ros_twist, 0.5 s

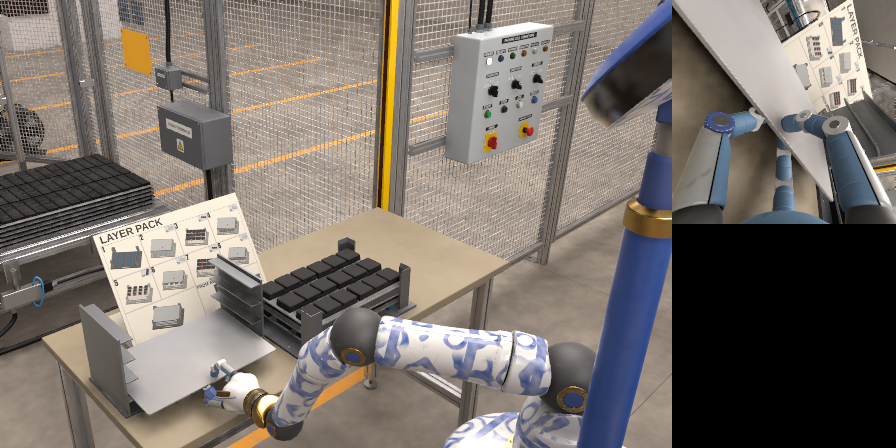R 760 224 824, 99 2 -12, 8 -86 50, 14, tips 0 -21 146, 3 3 138, -18 10 147. Base. Camera -311 844 1773, 67 -61 -43, -67 -74 1

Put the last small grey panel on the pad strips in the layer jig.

twist: {linear: {x: -0.134, y: 0.000, z: 0.025}, angular: {x: 0.00, y: 0.00, z: -0.02}}
gripper: {position: 0.018}
thumb: {thumb_x: 0.000, thumb_y: -0.016, thumb_z: 0.007}
index: {index_x: 0.000, index_y: 0.000, index_z: 0.000}
middle: {middle_x: -0.015, middle_y: -0.009, middle_z: 0.006}
cmd_vel: {linear: {x: 0.000, y: 0.000}, angular: {z: 0.000}}
